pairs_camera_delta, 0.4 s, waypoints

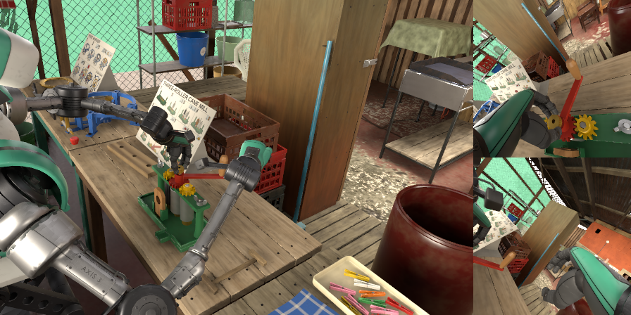R 37 21 1040, 7 40 91, 23 -90 38, 36, tips 15 21 124, 23 72 126, 7 72 125, -10 40 66, -21 39 60. L -179 30 1206, -8 87 49, -43 42 -80, 22, tips 15 -27 124, 24 -63 125, 6 -64 126, -10 -43 56, -22 -42 51. Base. Camera 840, 8 -87 -49

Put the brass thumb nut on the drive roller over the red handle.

R: position x=+0 y=+0 z=+0 grip=+1 thumb thumb_x=+0 thumb_y=+1 thumb_z=+0 index index_x=+0 index_y=+0 index_z=+0 middle middle_x=+0 middle_y=+1 middle_z=+0 ring ring_x=+0 ring_y=+0 ring_z=-1 little little_x=-1 little_y=+0 little_z=-1 | L: position x=-1 y=+1 z=-2 rotation rx=-3.1 ry=+35.6 rz=+19.9 grip=-14 thumb thumb_x=+1 thumb_y=-18 thumb_z=-5 index index_x=-2 index_y=+8 index_z=-3 middle middle_x=+0 middle_y=+9 middle_z=-4 ring ring_x=+0 ring_y=+0 ring_z=+0 little little_x=+1 little_y=+0 little_z=+0 | base forward=+0 left=+0 turn_left=+0.0
